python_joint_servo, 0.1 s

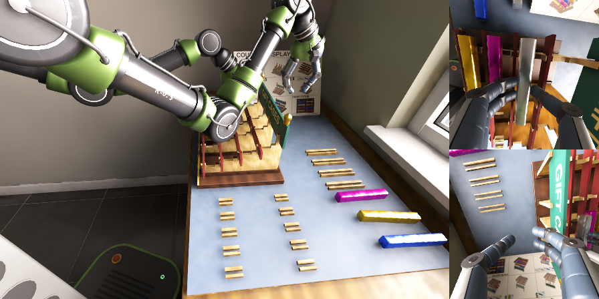R joints 30 41 99 -25 -106 -155, 561 -555 262, 0 0 -100, -35 94 0, 28, tips 0 -23 146, 12 22 147, -12 22 146. L joints -47 52 56 16 -63 159, 567 -357 162, 6 -12 -99, 38 -91 14, 19, tips 0 17 145, 12 -19 147, -12 -19 147. Torso joints 604. Base. Camera -108 -528 523, 73 24 -64, 31 -95 1
right.servo_j([0.530, 0.721, 1.727, -0.433, -1.842, -2.707])
right.gripper.move(0.028)
right.move_thumb(0.000, -0.023, 0.146)
right.move_index(0.012, 0.022, 0.147)
right.move_middle(-0.012, 0.022, 0.146)
left.servo_j([-0.827, 0.909, 0.977, 0.283, -1.095, 2.768])
left.gripper.move(0.019)
left.move_thumb(0.000, 0.017, 0.145)
left.move_index(0.012, -0.019, 0.147)
left.move_middle(-0.012, -0.019, 0.147)
torso.move(0.604)
base.move(0.000, 0.000, 0.000)

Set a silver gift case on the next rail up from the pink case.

right.move_middle(-0.012, 0.021, 0.146)
left.servo_j([-0.832, 0.900, 0.992, 0.264, -1.090, 2.772])
left.gripper.move(0.004)
left.move_thumb(0.000, 0.007, 0.142)
left.move_index(0.012, -0.010, 0.144)
left.move_middle(-0.012, -0.010, 0.144)
